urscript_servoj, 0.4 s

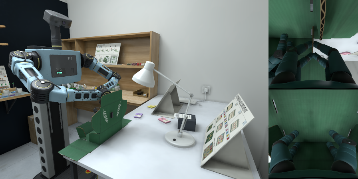R joints 60 13 -84 76 62 -82 -28, 469 -10 784, 1 0 -100, -2 100 0, 78, tips 19 -46 131, 19 49 131, -19 47 131, -19 -46 132. L joints 45 42 -83 118 13 -78 -6, 463 116 812, 60 2 -80, -3 100 0, 0, tips 18 5 130, 19 -8 130, -19 -5 129, -19 5 129. Torso joints 702. Base. Camera 1018 -640 1212, -48 85 -21, 87 49 1
servoj([1.0524, 0.2194, -1.4611, 1.3248, 1.0737, -1.4351, -0.4827]) # right
rq_move(77) # right
set_thumb([0.019, -0.046, 0.131]) # right
set_index([0.019, 0.049, 0.131]) # right
set_middle([-0.019, 0.047, 0.131]) # right
set_ring([-0.019, -0.046, 0.132]) # right
servoj([0.7924, 0.7316, -1.4544, 2.0509, 0.2204, -1.3568, -0.1121]) # left
rq_move(255) # left
set_thumb([0.018, 0.005, 0.130]) # left
set_index([0.019, -0.008, 0.130]) # left
set_middle([-0.019, -0.005, 0.129]) # left
set_ring([-0.019, 0.005, 0.129]) # left
set_torso([0.702])
set_base([0.000, 0.000, 0.0000])

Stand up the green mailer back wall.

servoj([1.1131, 0.3934, -1.4039, 1.6682, 1.1474, -1.5906, -0.3592]) # right
rq_move(125) # right
set_thumb([0.019, -0.039, 0.131]) # right
set_index([0.019, 0.038, 0.131]) # right
set_middle([-0.019, 0.038, 0.131]) # right
set_ring([-0.019, -0.038, 0.131]) # right
servoj([0.7687, 0.7290, -1.4758, 2.0499, 0.1675, -1.3537, -0.0875]) # left
set_thumb([0.018, -0.016, 0.117]) # left
set_index([0.018, 0.025, 0.106]) # left
set_middle([-0.019, 0.025, 0.108]) # left
set_ring([-0.019, -0.024, 0.108]) # left
set_base([0.000, 0.000, -0.0002])
